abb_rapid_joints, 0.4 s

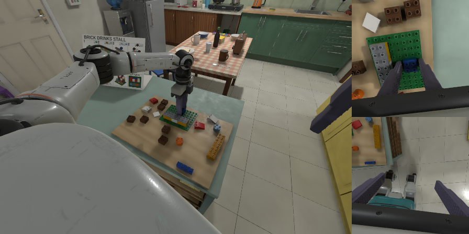R joints 138 25 -99 96 -46 97 -110, 363 -84 370, 0 0 -100, 0 -100 0, 128. L joints 82 51 -91 72 -93 82 -55, 543 375 35, 0 0 -100, 98 22 0, 43. Torso joints 371. Base. Head 41 45. Camera 131 53 512, 53 46 -71, 66 -75 0
T_ROB_R: MoveAbsJ [137.5,25.5,-99.5,96.0,-46.4,97.4,-110.2], vmax, fine, tool0;
T_ROB_R: g_MoveTo 128.0;
T_ROB_L: MoveAbsJ [82.4,50.7,-91.2,72.5,-92.6,81.7,-55.5], vmax, fine, tool0;
T_ROB_L: g_MoveTo 42.6;
Set_torso [371.2];
Set_base [0.0,0.0,0.0];
Set_head [41.2,45.4];

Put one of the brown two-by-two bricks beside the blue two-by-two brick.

T_ROB_R: MoveAbsJ [137.5,25.5,-99.5,96.1,-46.4,97.4,-110.1], vmax, fine, tool0;
T_ROB_L: MoveAbsJ [83.7,51.1,-90.7,73.2,-92.3,83.3,-55.2], vmax, fine, tool0;
Set_base [-0.1,0.0,0.0];
